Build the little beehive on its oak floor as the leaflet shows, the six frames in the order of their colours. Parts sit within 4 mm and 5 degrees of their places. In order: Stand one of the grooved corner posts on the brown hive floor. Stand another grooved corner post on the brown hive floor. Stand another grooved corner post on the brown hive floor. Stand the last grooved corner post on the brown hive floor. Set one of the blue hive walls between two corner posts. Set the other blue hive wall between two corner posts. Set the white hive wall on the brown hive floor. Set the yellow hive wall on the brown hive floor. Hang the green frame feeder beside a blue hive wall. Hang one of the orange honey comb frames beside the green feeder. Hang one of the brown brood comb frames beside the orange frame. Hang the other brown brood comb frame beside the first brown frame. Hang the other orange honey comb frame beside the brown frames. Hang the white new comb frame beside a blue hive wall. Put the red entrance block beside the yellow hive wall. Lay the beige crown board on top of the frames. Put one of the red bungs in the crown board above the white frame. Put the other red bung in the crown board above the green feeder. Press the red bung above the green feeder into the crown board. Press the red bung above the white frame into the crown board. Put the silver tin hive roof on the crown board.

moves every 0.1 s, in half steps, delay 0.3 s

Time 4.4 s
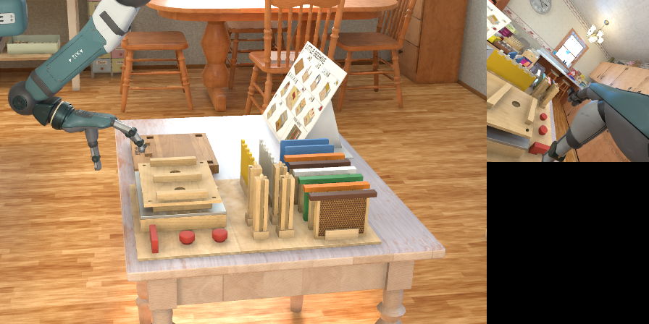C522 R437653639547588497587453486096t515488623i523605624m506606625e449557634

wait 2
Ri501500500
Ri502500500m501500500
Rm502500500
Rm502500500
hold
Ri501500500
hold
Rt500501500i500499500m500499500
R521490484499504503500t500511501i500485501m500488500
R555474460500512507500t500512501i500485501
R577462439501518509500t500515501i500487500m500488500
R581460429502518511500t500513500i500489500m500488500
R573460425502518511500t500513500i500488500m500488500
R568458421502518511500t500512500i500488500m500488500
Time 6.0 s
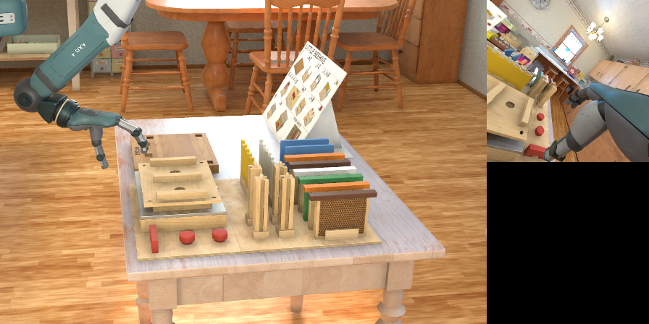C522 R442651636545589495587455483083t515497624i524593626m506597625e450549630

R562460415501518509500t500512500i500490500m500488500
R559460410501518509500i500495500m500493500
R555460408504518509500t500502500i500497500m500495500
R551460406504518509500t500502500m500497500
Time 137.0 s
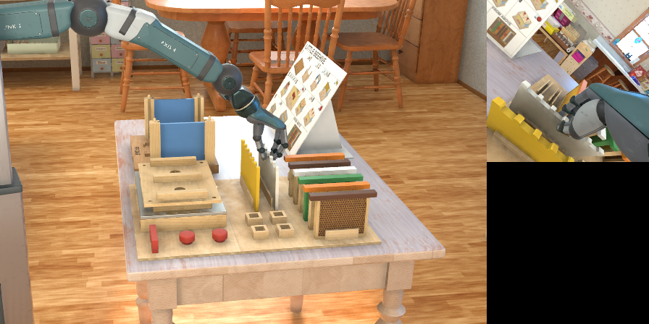C522 R524672696500600500598500519006t515536625i524556626m506557626e418581672

Rt502519494i498492497m500495497
Rt502522492i498490496m499491496
Ri497489496m499491495
R500496500m499490495
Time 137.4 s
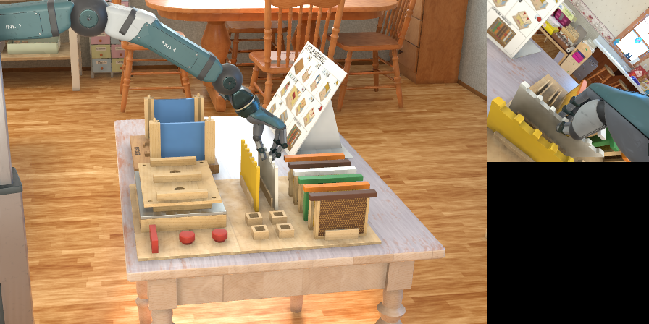C522 R524672696500600500598500519005t515535625i524555626m506555625e418581672

R500478500
R499456498
R499434498
R499416498
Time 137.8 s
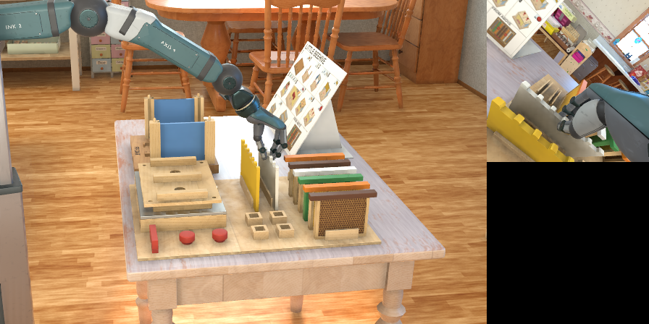C522 R524672696500600500598500519003t515537625i523555626m506555625e418581672

R500402500
R500396500
R500394500
R496396500
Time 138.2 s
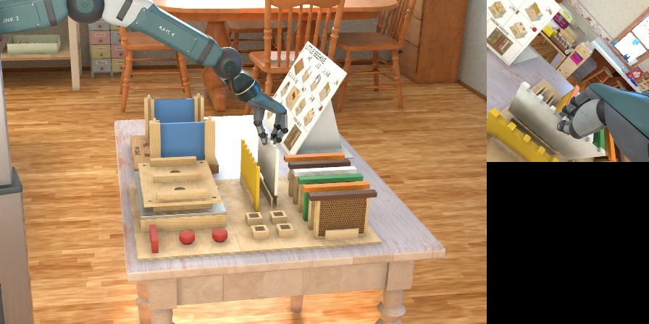C522 R524660696500600500598500519003t515537625i523555626m507555625e416572672

R475406506
R450424511500498500500
R422458515500496500500
R411490517500494500500
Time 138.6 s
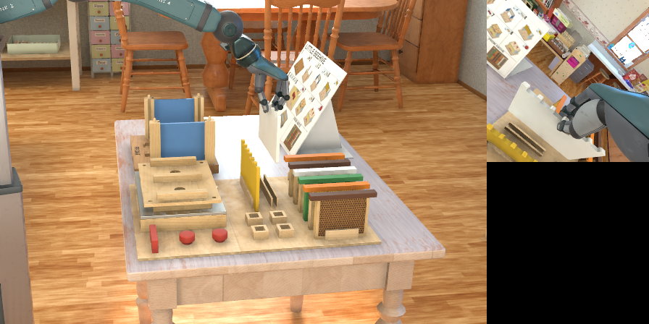C522 R523638696500600500598500519003t515537625i523555626m507555625e412560671

R438506511
hold
R498502501499500503500
R501500502
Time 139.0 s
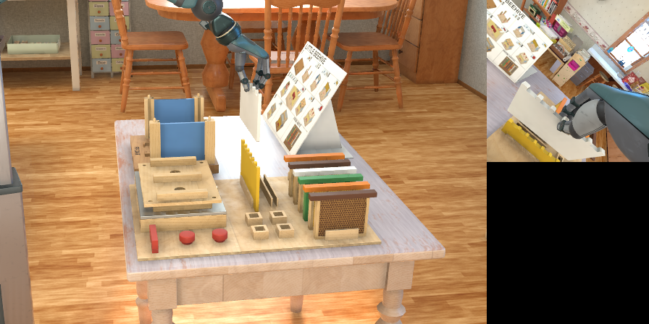C522 R509628699501600500598499521002t515537624i523555626m507555625e401542671

hold
R500498500
B506500500
B516500499
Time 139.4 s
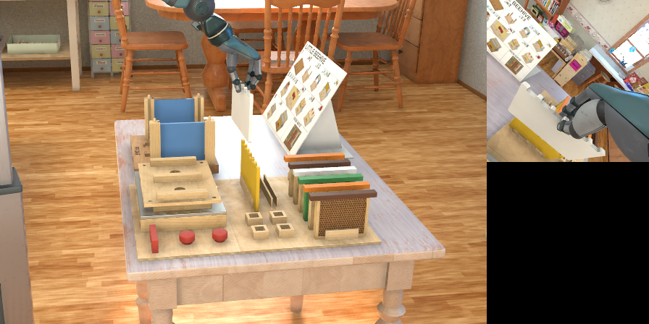C522 R506629699500600500598500522002t515537624i523555626m507555625e400540671

B528500498
B538500498
B548500497
B556500496
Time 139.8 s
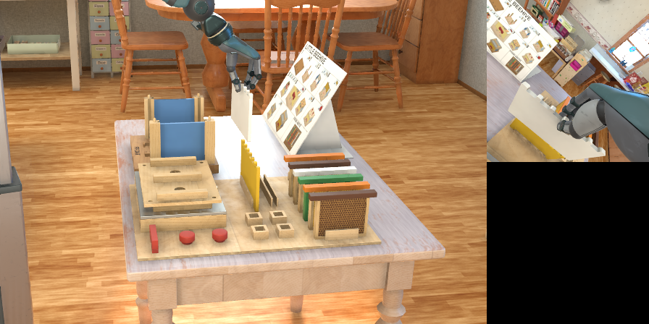C522 R505629701500600500598500522002t515537624i523555626m507555625e399540674

B562500496
B566500495
B568500494
B567500494
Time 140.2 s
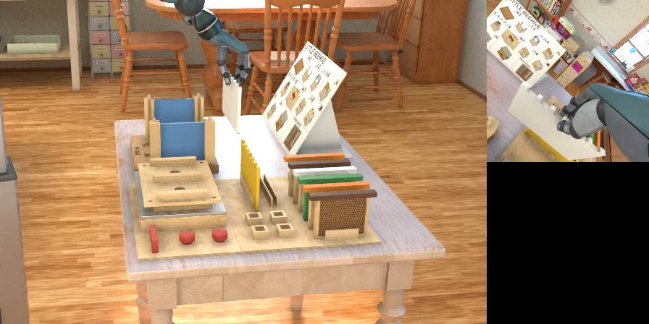C522 R498629717500600500598500521002t515537624i523555626m507555625e392540691

B565500495
B561500495
B555500495
B548500495
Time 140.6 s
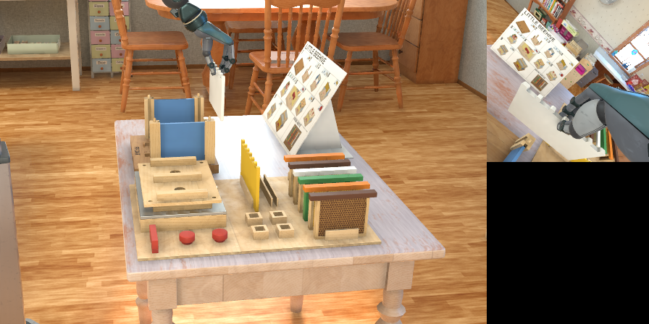C522 R488629741500600500598500519002t515537624i523555626m507555625e381540716

B538500496
B527500497
B516500499
hold
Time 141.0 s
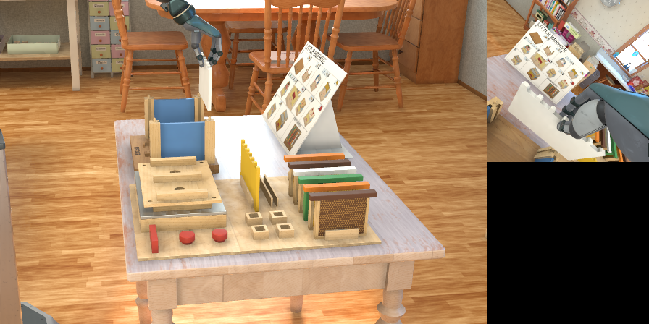C522 R480629761500600500598500518002t515537624i523555626m507555625e372540737

hold
hold
hold
hold
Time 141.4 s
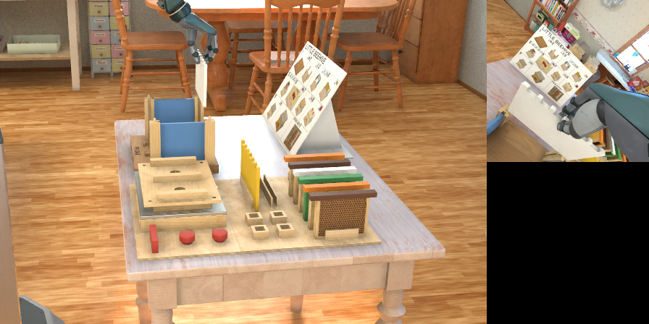C522 R477629768500600500598500517002t515537624i523555626m507555625e370540745

R499510491499500498500
R499522484500500496500
R500526488500500496500
R500522496
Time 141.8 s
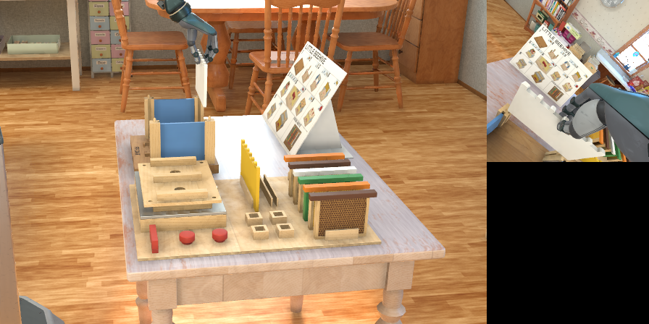C522 R477629768500600500598500518002t515537624i523555626m507555625e370540744

R499512498
hold
R500500500
hold
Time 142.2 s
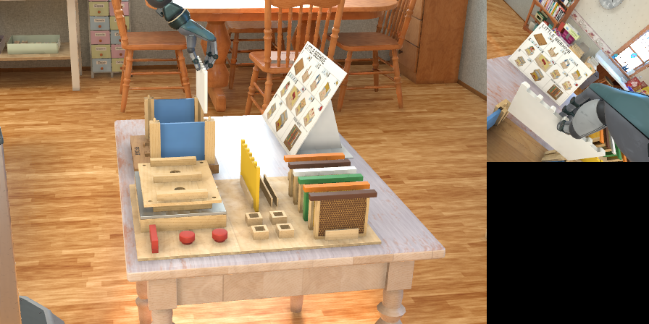C522 R477633765503600500598498518002t515537624i523555626m507555625e371541744

hold
R500504500
R499508498500498500500
R500510500
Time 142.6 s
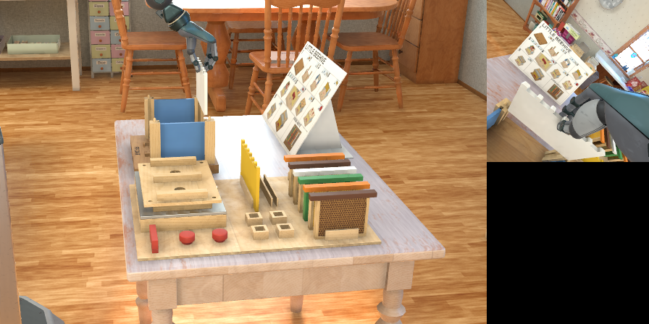C522 R477634765503600500598498518002t515537624i523555626m507555625e371541744

R500508500
R502504506500498500500
R504500509
R509498511500498500500
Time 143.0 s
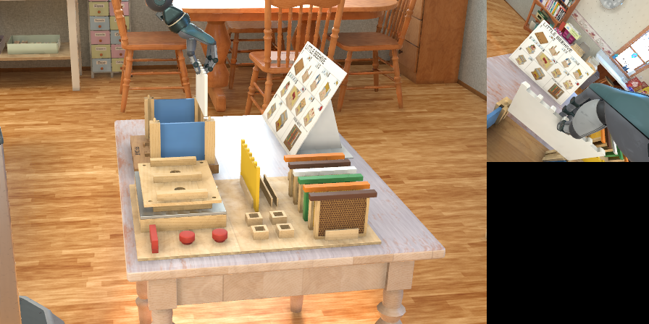C522 R477636765502600499598498518002t515537624i523555626m507555625e371542744

R512500507
R507500507
R501498509500498500500
R496498512
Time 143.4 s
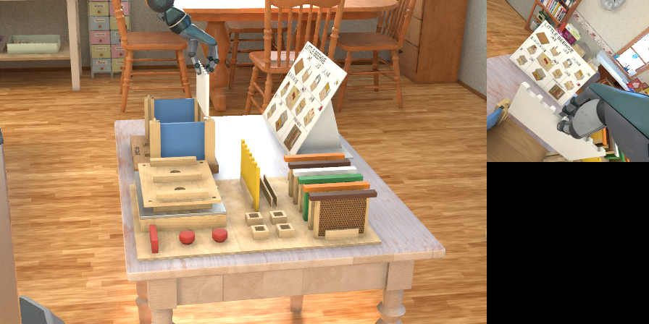C522 R478636767503600499598498519002t515537624i523555626m507555625e372543745

R495500510
R497504507
R499506503
R500508500
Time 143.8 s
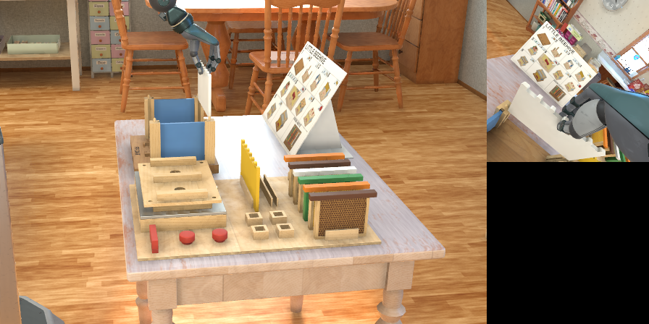C522 R479636769502600499598498520002t515537624i523555626m507555625e373544745

R500508500
R502508496
R503506491
R500504493
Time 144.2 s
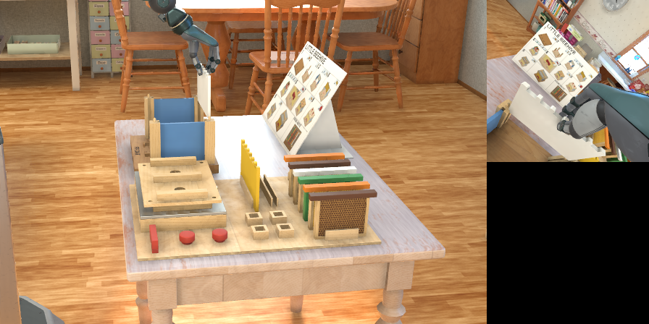C522 R479637769502600499598498520002t515537624i523555626m507555625e373545746

R495504496
R493504500
R494504499
R496506498
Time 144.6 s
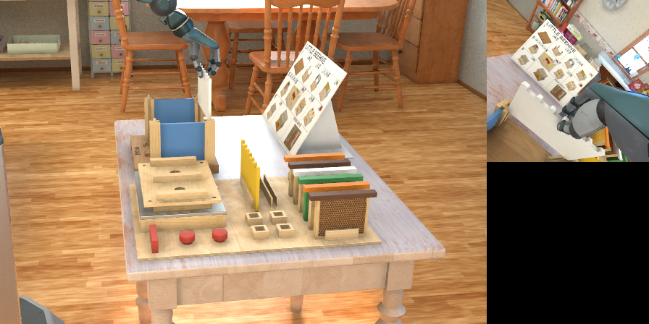C522 R479639768502600499598498520002t515537624i523555626m507555625e374545745

R501506497
R503508498
R503508498
R502504499
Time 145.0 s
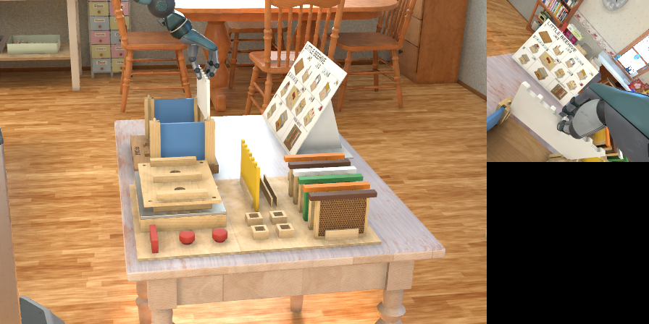C522 R478640768502600499598498520002t515537624i523555626m507555625e373545745

hold
Rt501520492i499489496m499491496
hold
R500502500
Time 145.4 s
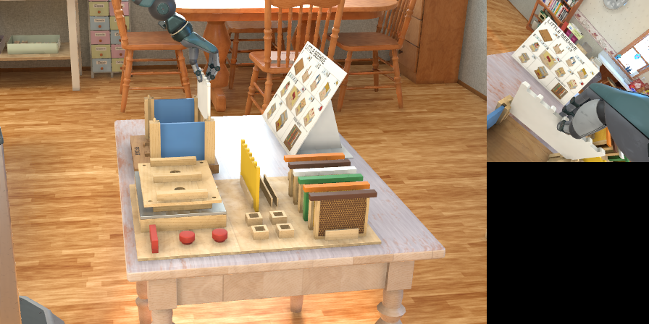C522 R479642768502600499598498520002t515537624i523555626m507555625e374546745

R499516498502502499500i497491496
R499534498503504501500
R499548498503506501500
R501556497504506500500
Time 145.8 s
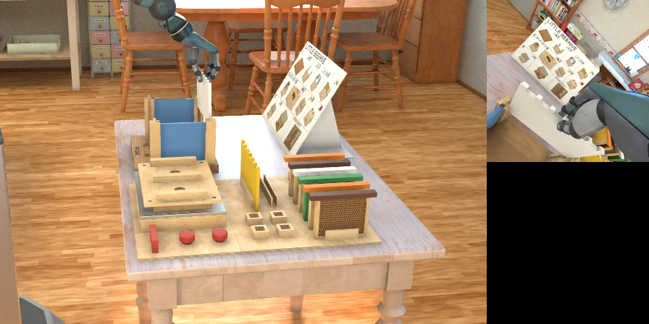C522 R479642768503600499598498520002t515537624i525554626m507555626e374546745

R501556497
R499556498
R500556500
R500554500
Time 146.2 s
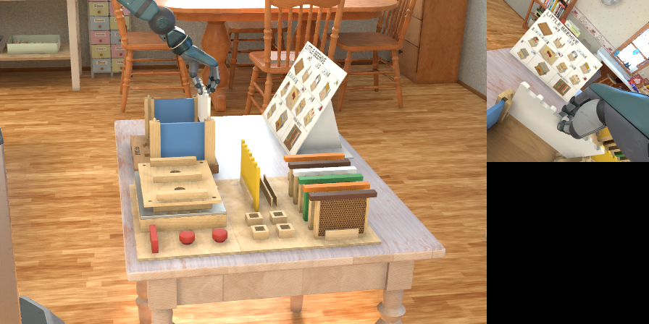C522 R479653767502600501599497516002t515537624i524555626m507555626e377551745

R500544500
R500534500
R498518501
R498506501
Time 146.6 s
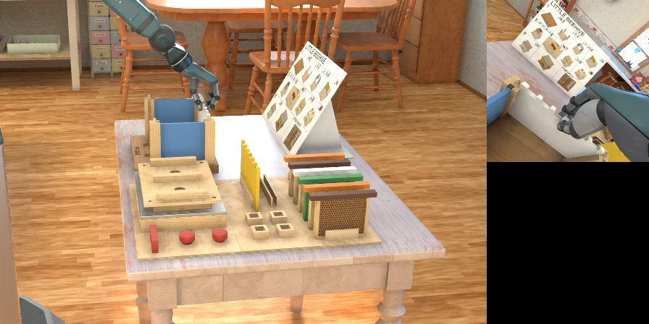C522 R479664767502600501599497516002t515537624i524555626m507555626e380558746

hold
hold
Rt501510497i499495498m499495498
Rt501500500i500499500m500499500
Rt500498500i500502500m500502500
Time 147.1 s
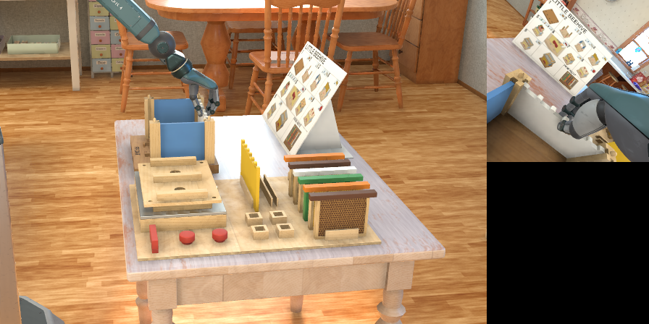C522 R479667767503600501599497516003t515537624i524555626m506555626e382561746

Rt500496500i500504500m500504500
Rt500493499i500510499m500509499
Ri500508499
Rt500497500i500505500m500504500
Ri500501500
R500492500
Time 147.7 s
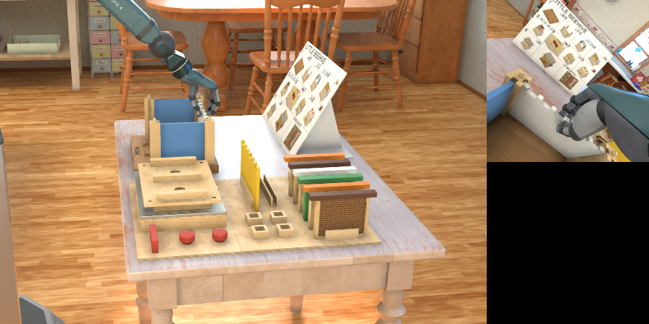C522 R479668767503600501599497516011t515533624i524559626m506560626e382561746

R500478500i500499500
R499460498
R499444498
R508438502
